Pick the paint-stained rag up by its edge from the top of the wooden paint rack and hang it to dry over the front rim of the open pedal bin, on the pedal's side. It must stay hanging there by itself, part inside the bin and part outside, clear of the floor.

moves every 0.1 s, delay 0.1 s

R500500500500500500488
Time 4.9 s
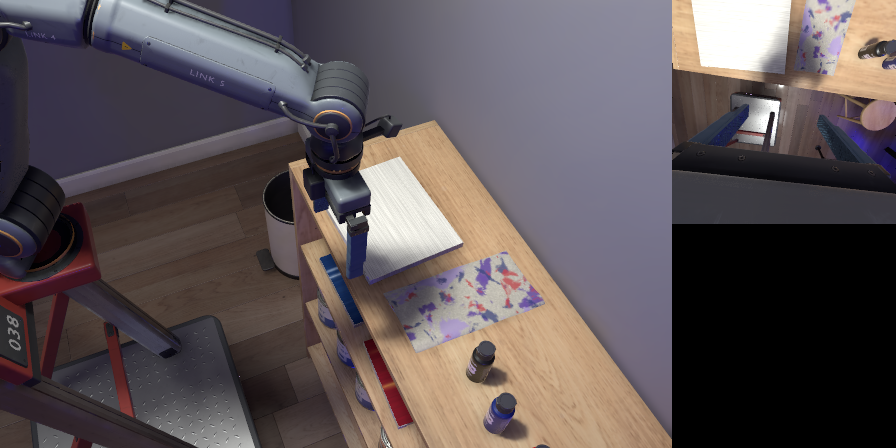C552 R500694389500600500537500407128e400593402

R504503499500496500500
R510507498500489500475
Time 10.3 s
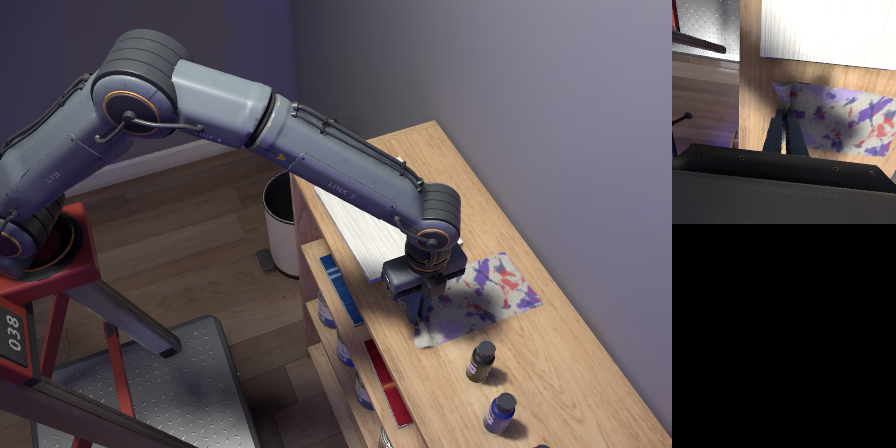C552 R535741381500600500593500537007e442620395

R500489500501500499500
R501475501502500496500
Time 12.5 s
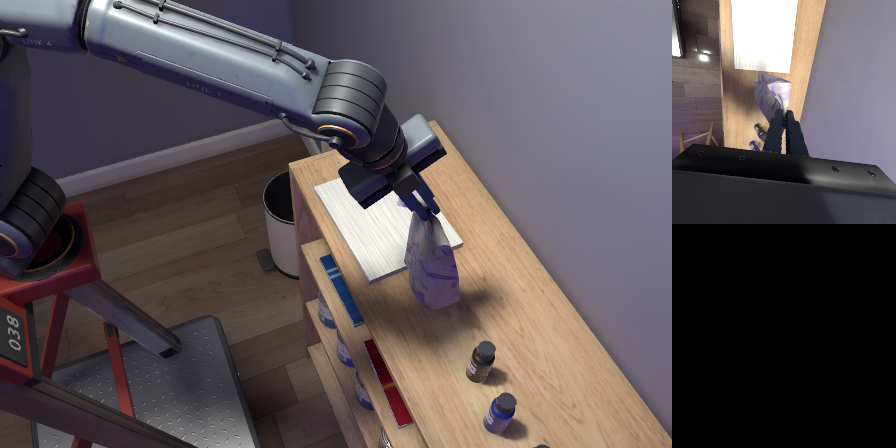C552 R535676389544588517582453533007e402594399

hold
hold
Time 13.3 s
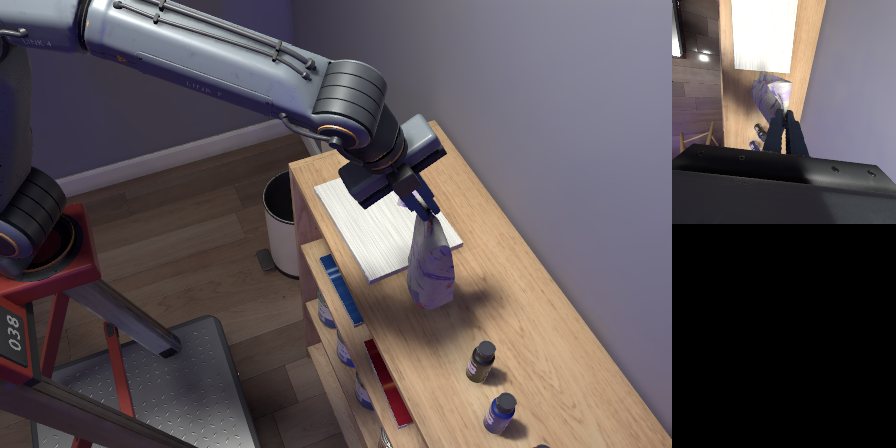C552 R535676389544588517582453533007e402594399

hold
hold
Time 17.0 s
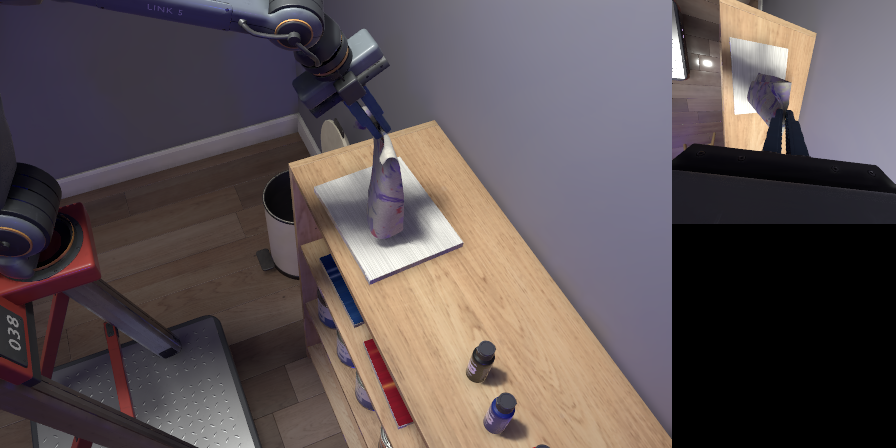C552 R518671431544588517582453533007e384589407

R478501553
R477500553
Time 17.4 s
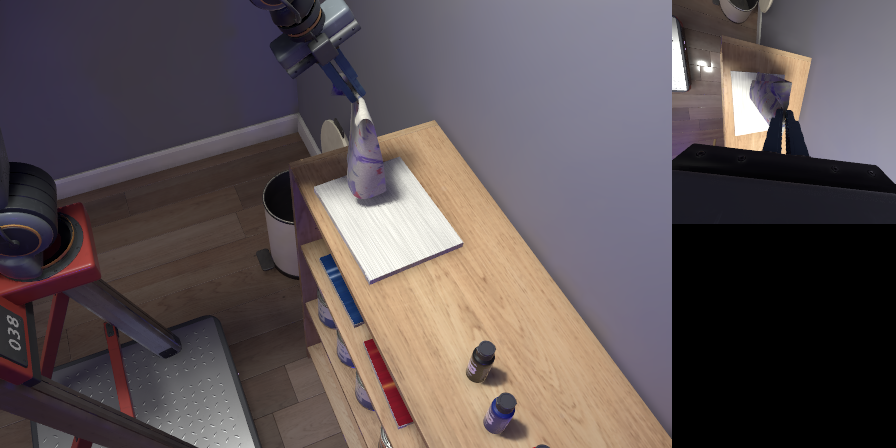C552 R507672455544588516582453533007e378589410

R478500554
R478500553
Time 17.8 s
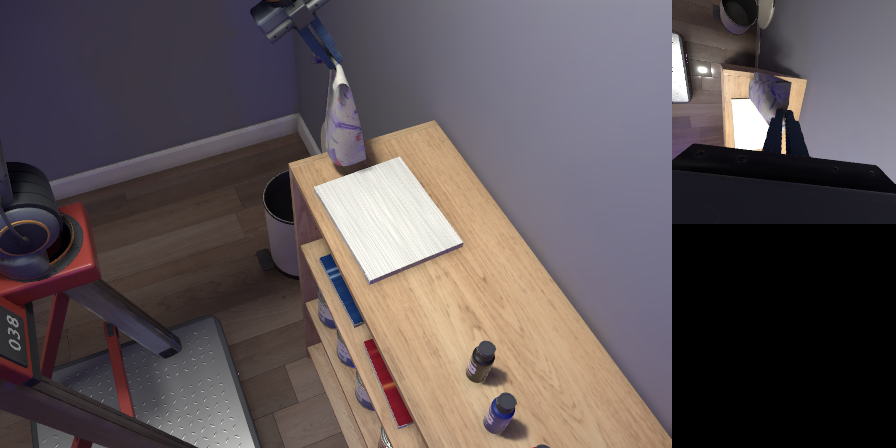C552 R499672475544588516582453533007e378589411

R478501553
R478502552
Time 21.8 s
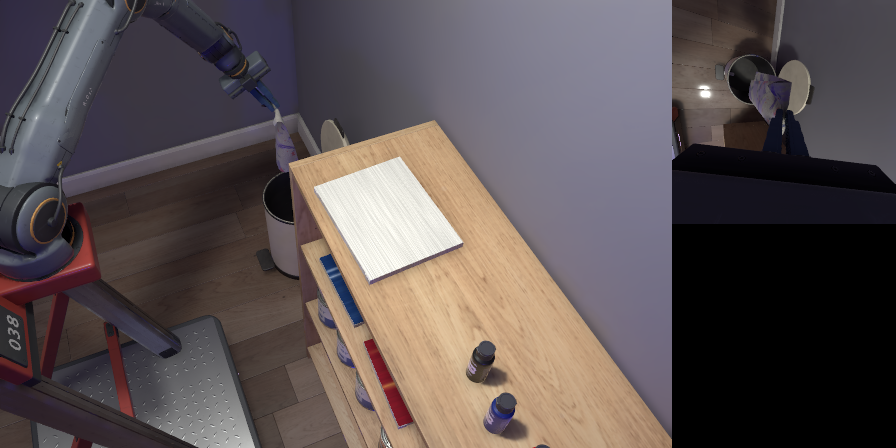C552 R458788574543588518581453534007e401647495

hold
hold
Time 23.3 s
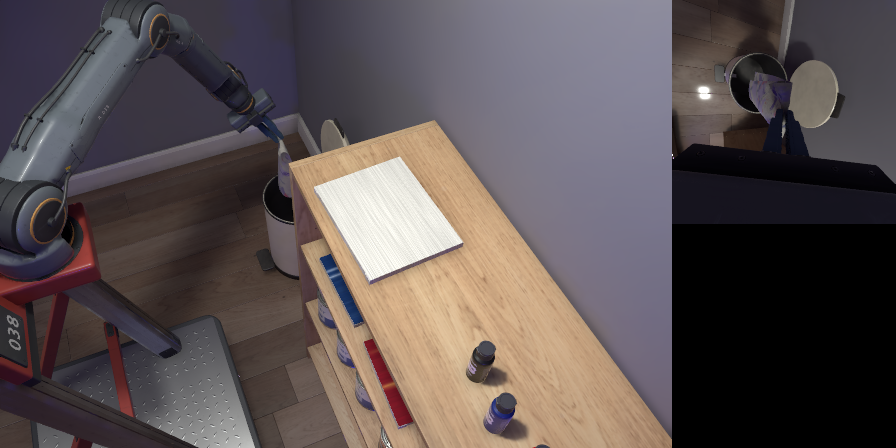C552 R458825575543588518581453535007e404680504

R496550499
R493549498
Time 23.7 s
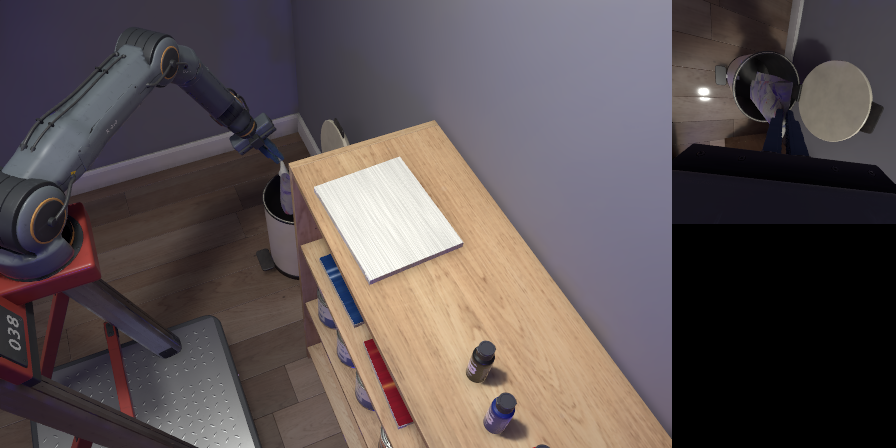C552 R456847574543588518581453535007e404699505

R485538495
R481534493
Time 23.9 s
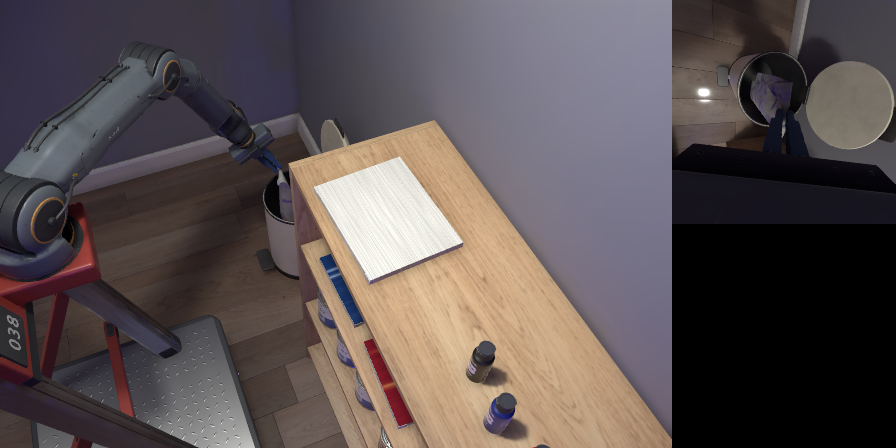C552 R453855573543588518581453535007e402706505

R478527492501499499500
R476521490502499498500
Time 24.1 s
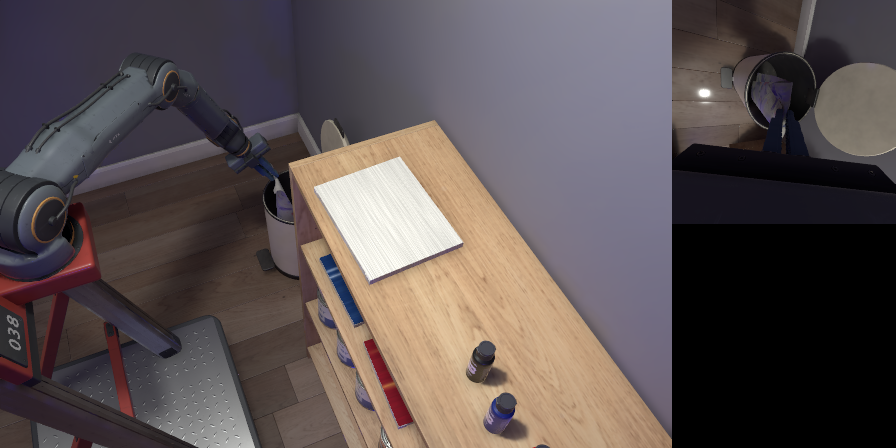C552 R449862571543588518581453535007e399711505

R472516489502500497500
R471513488502500497500
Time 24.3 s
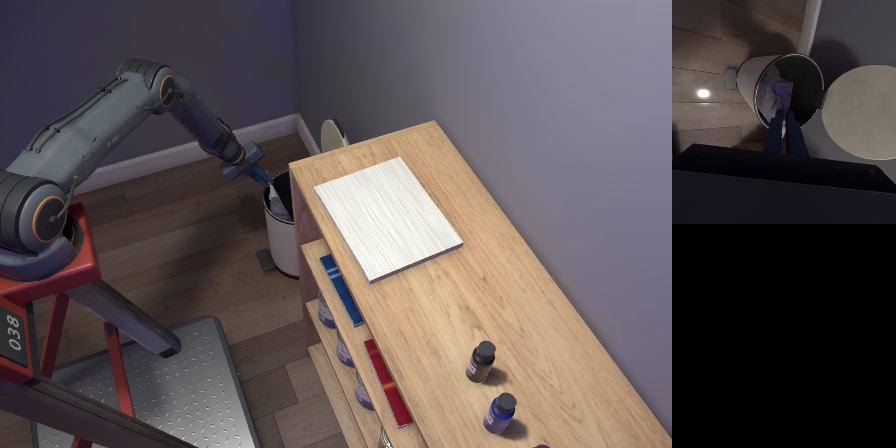C552 R444866569545587520580451535007e396712506

R471512488501500497500
R474513488501500497500
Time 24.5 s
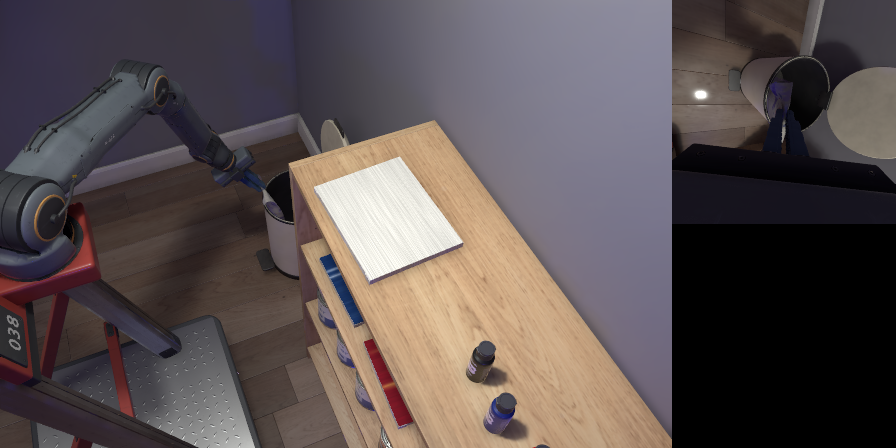C552 R439868567546586520579449534007e393713506

R476516490501500497500
R479520491501500497500
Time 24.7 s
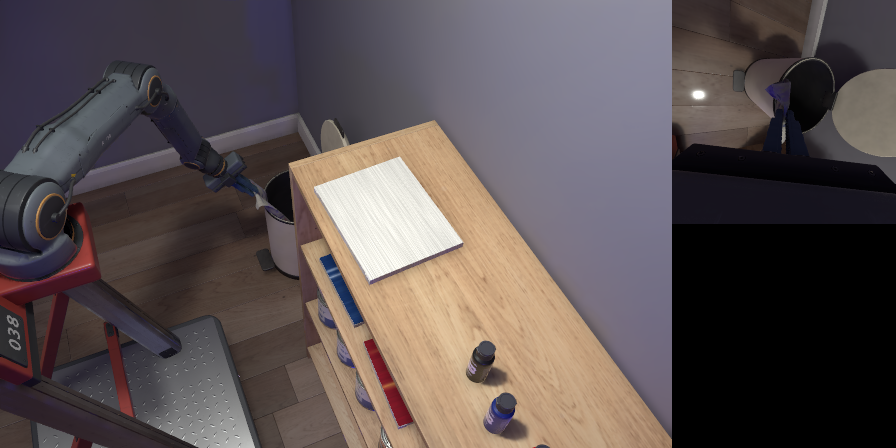C552 R434871565548585521578447534007e389714507

R483524492501500497500
R486526494502500497500
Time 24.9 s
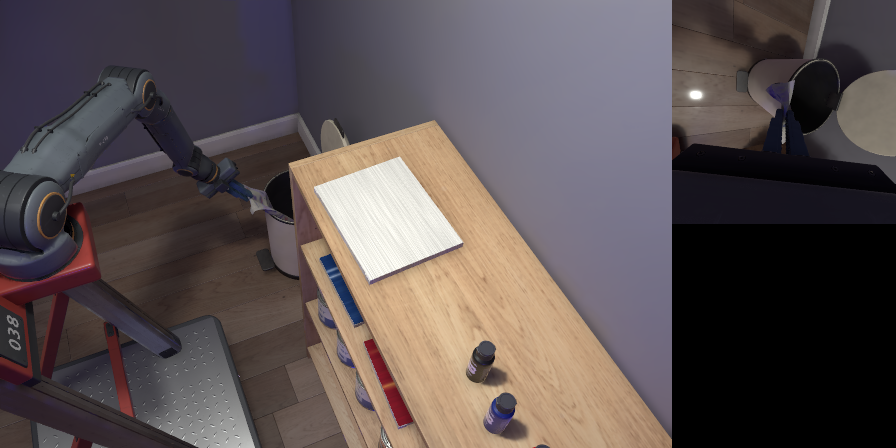C552 R428876562551583521577445533007e384721507

R490527496502500497500
R492527497502500497500
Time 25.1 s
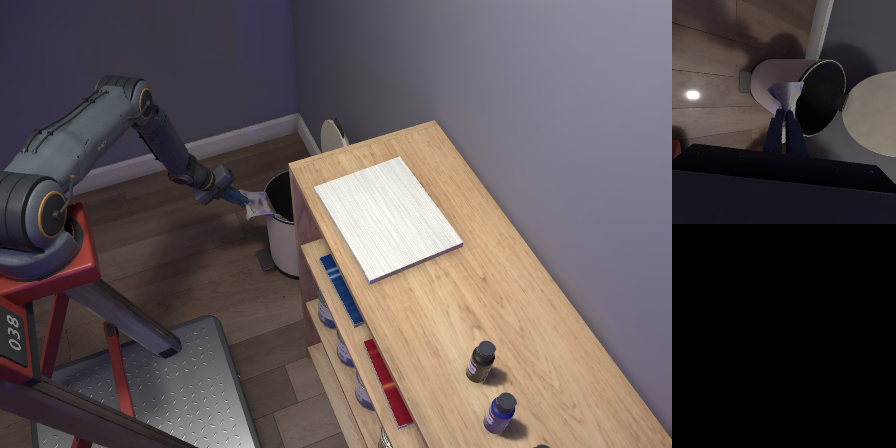C552 R426880561552582522576443533007e383724506

R495527498
R496527498501500498500
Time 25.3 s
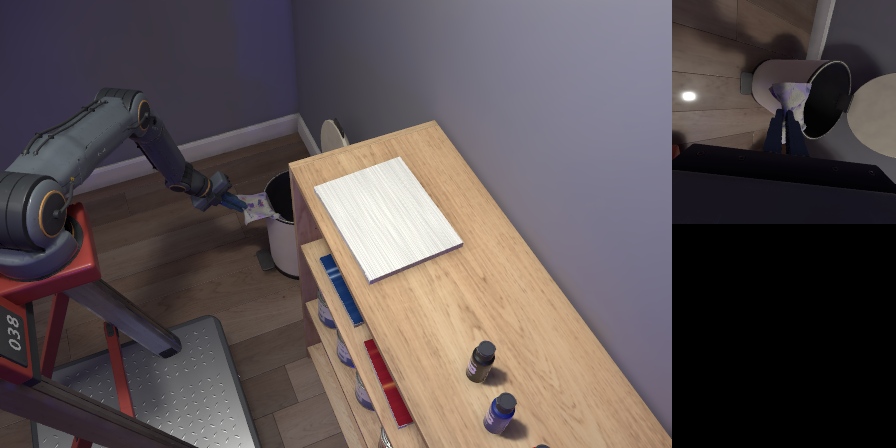C552 R425886561554581523574441532007e380731504

R496523499501499498500
R496518499501499498500
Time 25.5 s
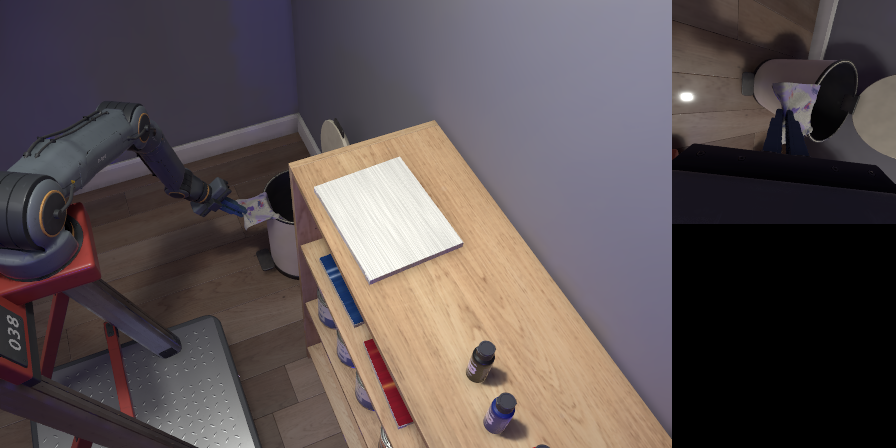C552 R424892560555580523574440531007e379738501

R499509500
R500504499
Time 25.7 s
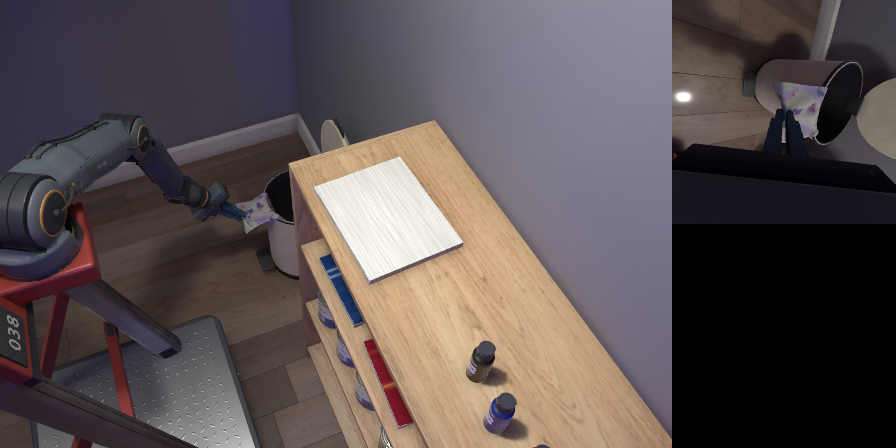C552 R423896560556579524573439531007e378744498

hold
hold
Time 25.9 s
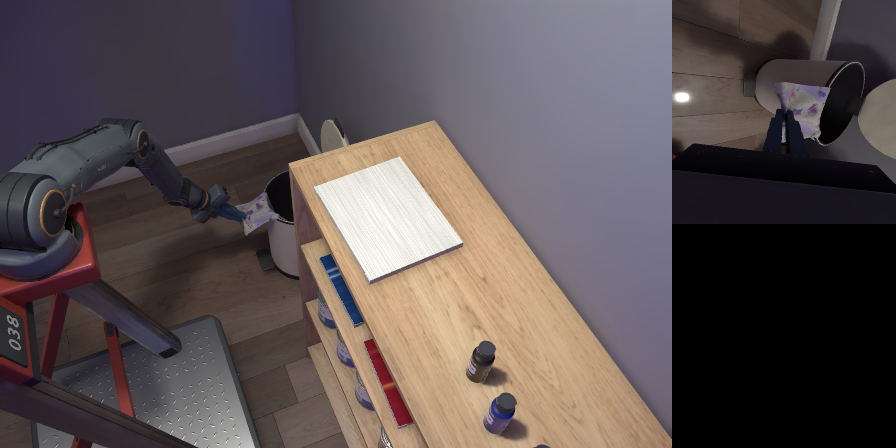C552 R423897560557579524572439531007e377745497

hold
hold
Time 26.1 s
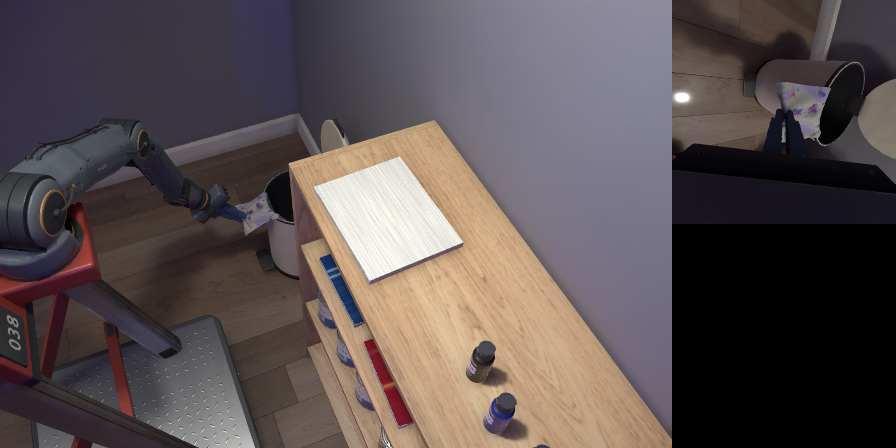C552 R423897560556579524572439531007e377745497

hold
hold
hold
R500500500500500500538
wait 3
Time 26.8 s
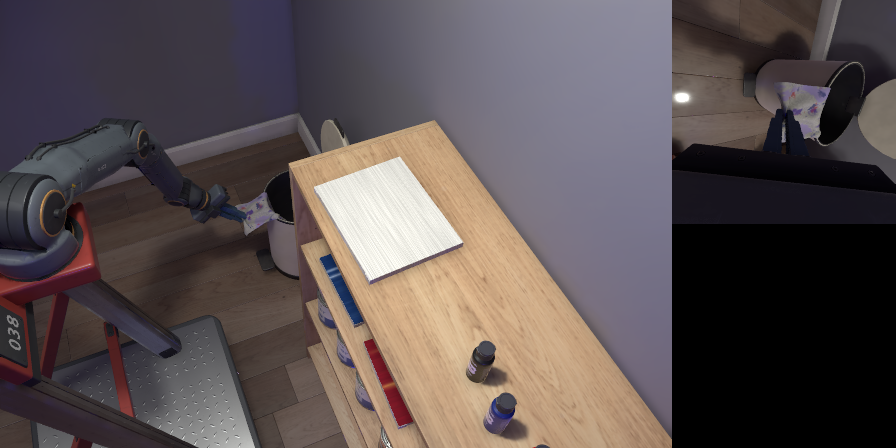C552 R423897560556579524572439531007e377745497

hold
hold
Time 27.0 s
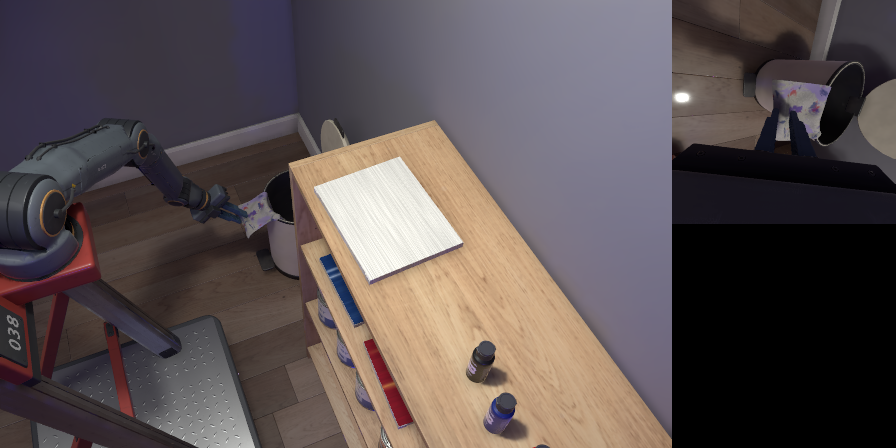C552 R423897560556579524572439531041e377745497

hold
hold
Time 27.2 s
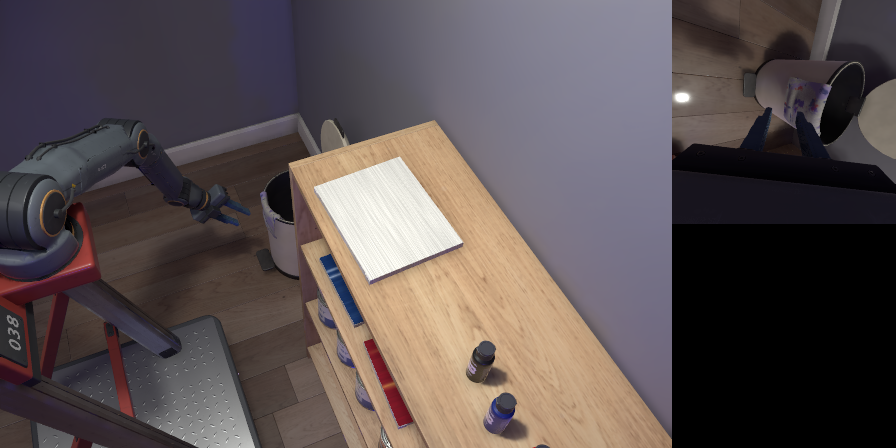C552 R423897560556579524572439531045e377745497

R499498500500500500509
R494491498
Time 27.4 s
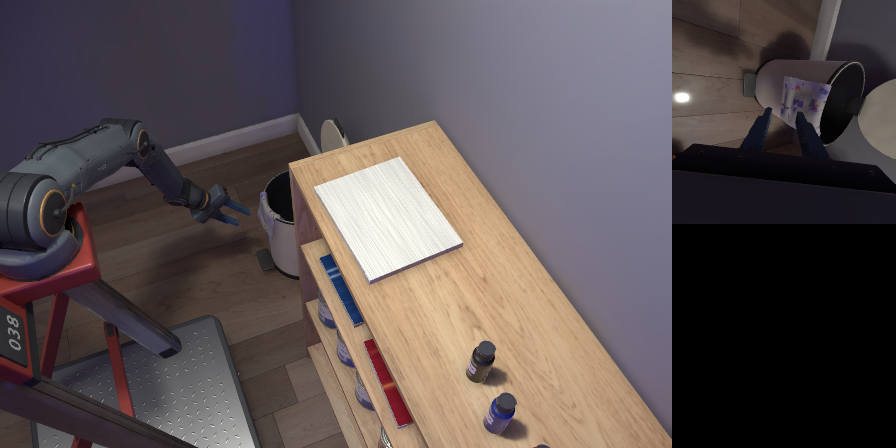C552 R423897560556579524572439531054e377745498

R489482496500500500540
R484470494500500500540
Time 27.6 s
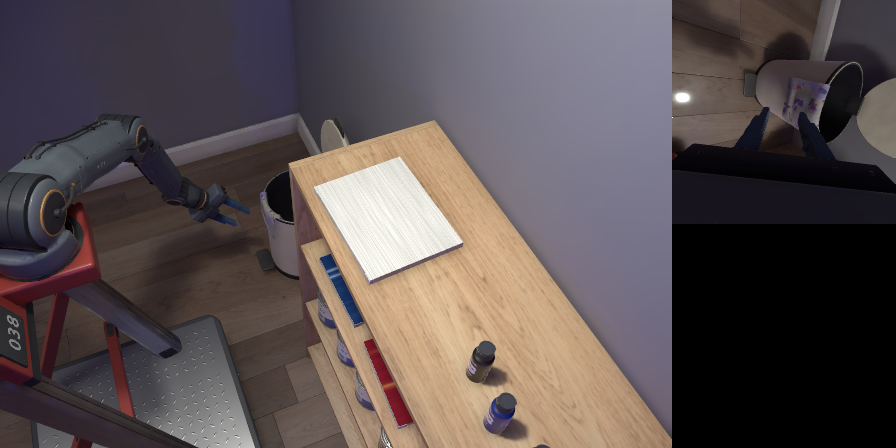C552 R421894559556579525572438531064e377743499

R482461493500500500540
R484457493500501500534
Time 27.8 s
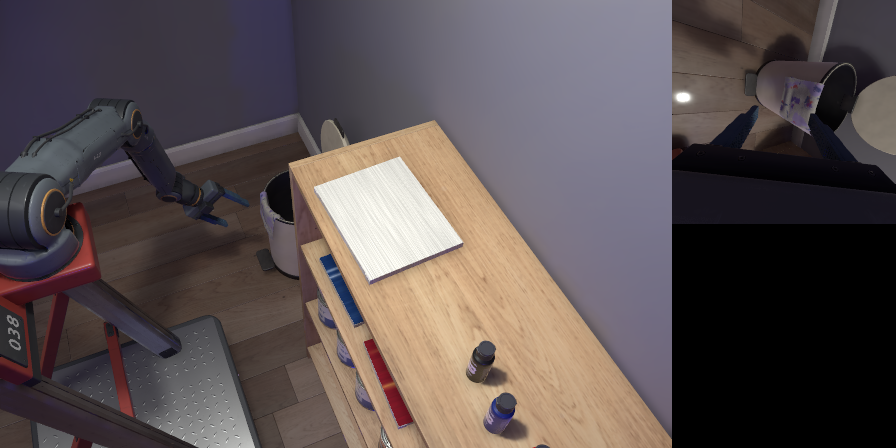C552 R418887558556579525572438531094e375735503

R488459494
R492468496
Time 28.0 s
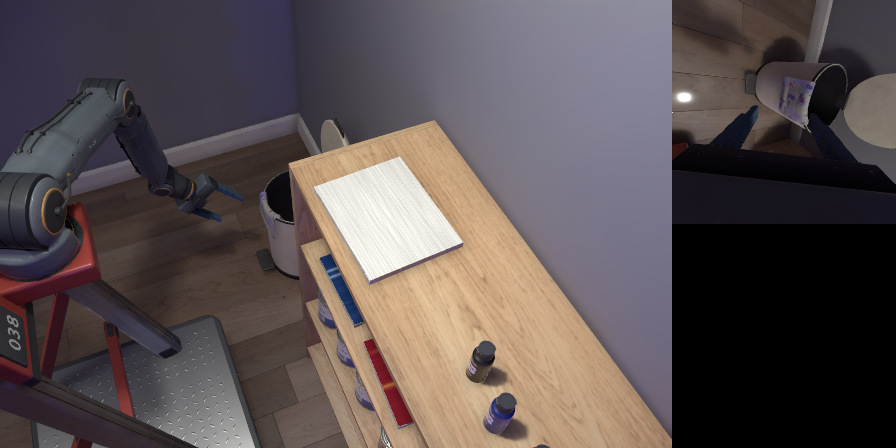C552 R414876556556579525573438531113e372719508

R496478497
R498489498
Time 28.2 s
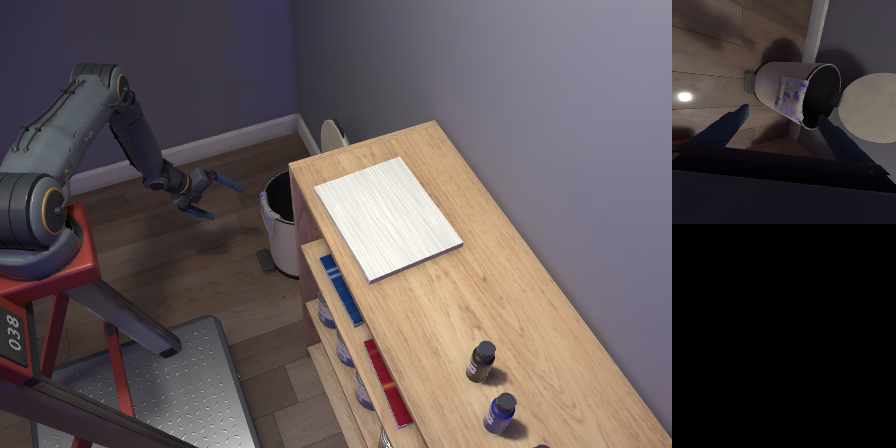C552 R413872556556579525573438531128e371714509

hold
R500500500
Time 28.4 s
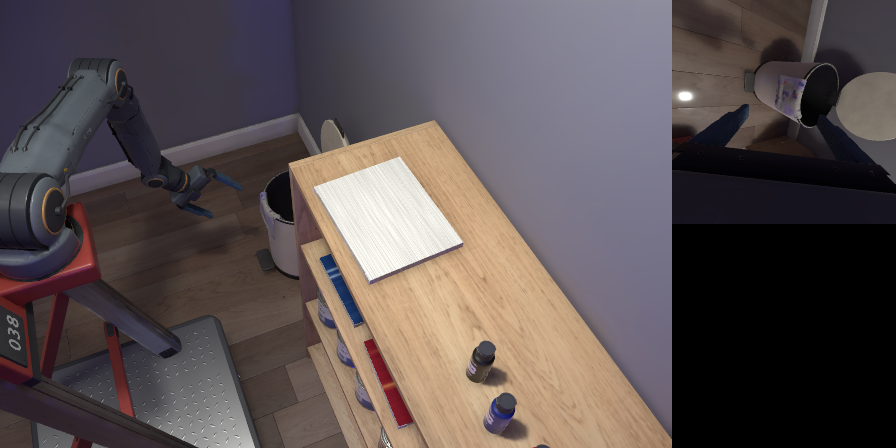C552 R413871556556579524573438531128e371713510

hold
hold
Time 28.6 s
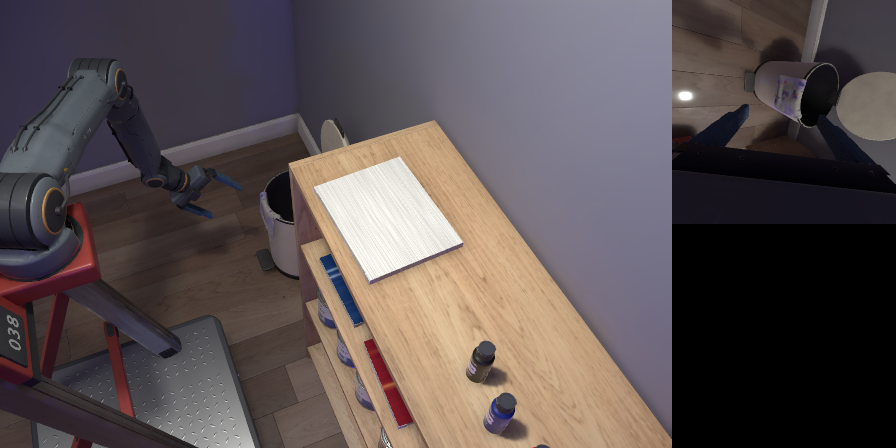C552 R413871556557579524573438531128e371713510

hold
hold
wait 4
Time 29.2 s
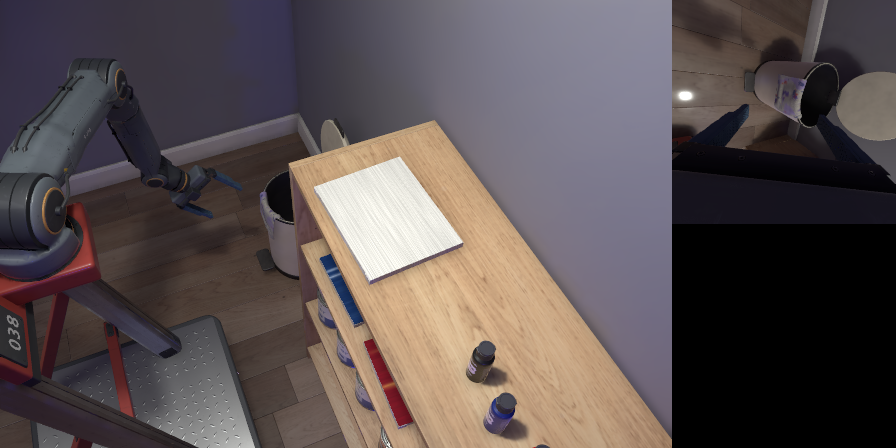C552 R413871556557579524573438531128e371713510

hold
hold
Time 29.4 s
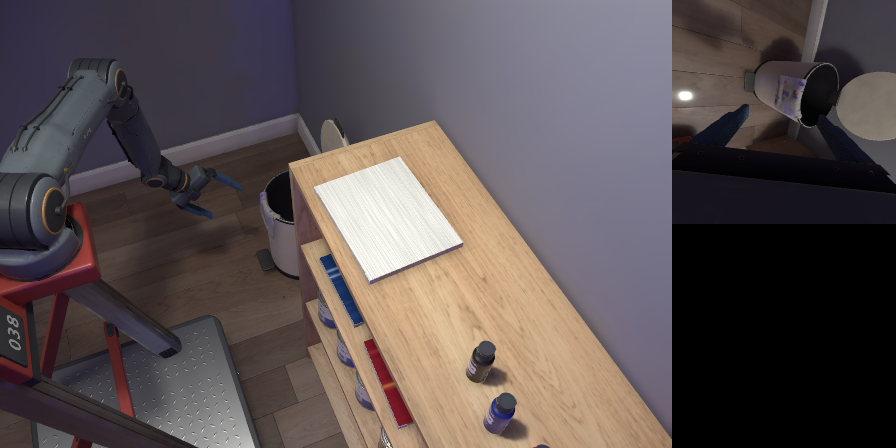C552 R413871556557579524573438531128e371713510

hold
hold
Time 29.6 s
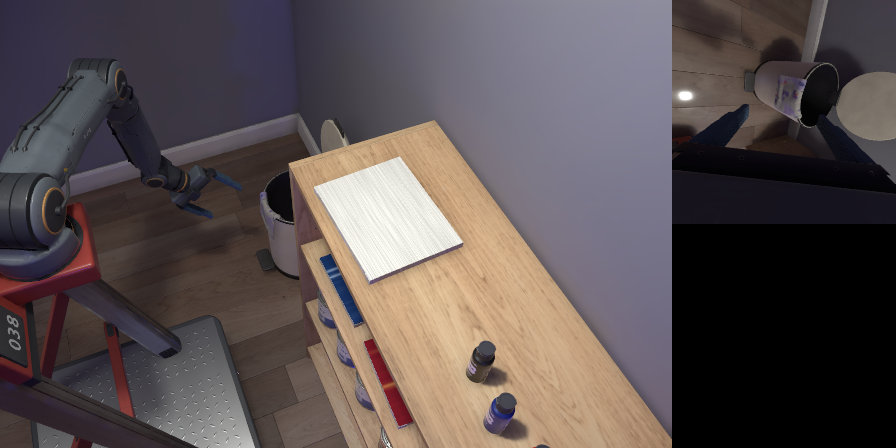C552 R413871556557579524573438531128e371713510

hold
hold
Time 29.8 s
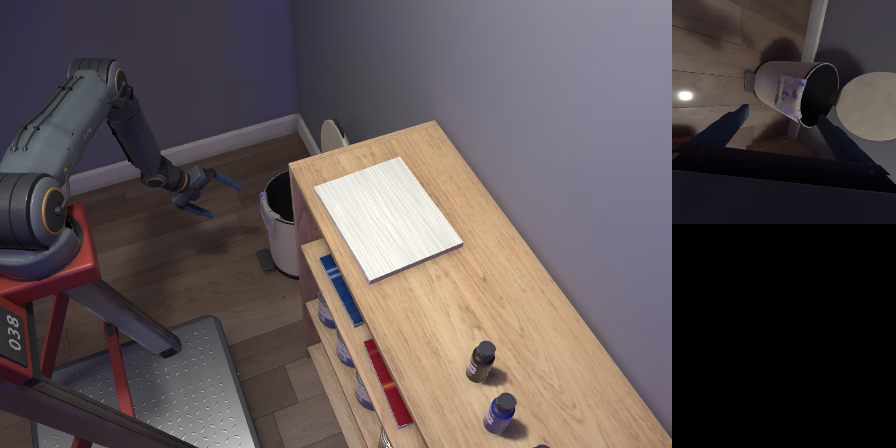C552 R413871556557579524573438531128e371713510

hold
hold
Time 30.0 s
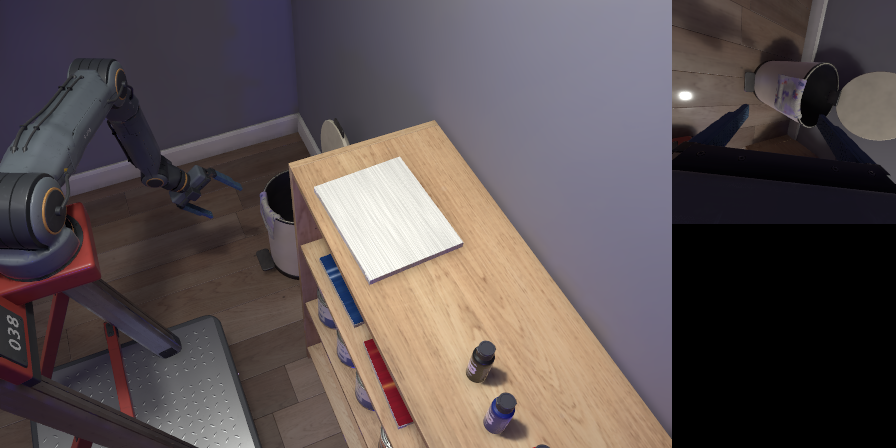C552 R413871556557579524573438531128e371713510

done
